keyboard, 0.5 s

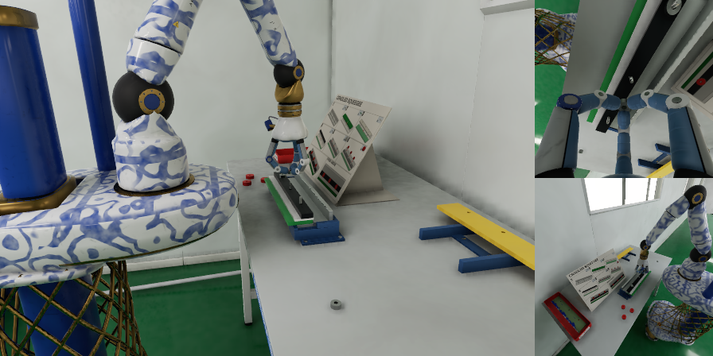R 50 291 941, 0 100 -1, 100 0 10, 12, tips 0 -14 132, 13 7 132, -12 7 132. Base. Camera 406, -1 30 95, 100 4 0

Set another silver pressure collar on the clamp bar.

> a3 f9 w17 x12
